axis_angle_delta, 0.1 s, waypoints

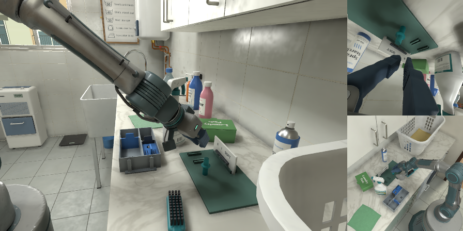R 575 236 117, 47 56 -68, -78 63 -2, 12. Base. Camera 561 -306 395, -11 93 -35, 99 13 2

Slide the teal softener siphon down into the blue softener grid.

position: 2.2 -0.6 -1.2; rotation: 0.15 -0.09 -0.98 8.1
base: 0.0 -0.1 0.0
